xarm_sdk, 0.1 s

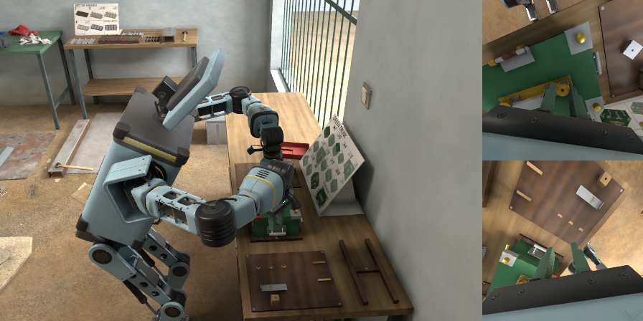R 487 -235 172, -1 0 -100, -66 -76 0, 32. L 494 79 131, 1 0 -100, 49 87 1, 24. Base. Camera 352 -1317 1089, 1 85 -52, 100 -2 0
right.set_servo_cartesian([486.8, -234.8, 172.4, 179.8, 0.5, -41.0])
right.set_gripper_position(251)
left.set_servo_cartesian([493.5, 79.3, 131.1, 179.6, 0.2, 150.7])
left.set_gripper_position(182)
base.move(0.0, 0.0, 0.0)

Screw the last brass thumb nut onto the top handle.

right.set_servo_cartesian([486.7, -235.1, 172.1, 179.8, 0.5, -41.0])
left.set_servo_cartesian([492.8, 78.1, 130.2, 180.0, -0.1, 124.7])
left.set_gripper_position(259)
base.move(-0.2, 0.1, 0.0)
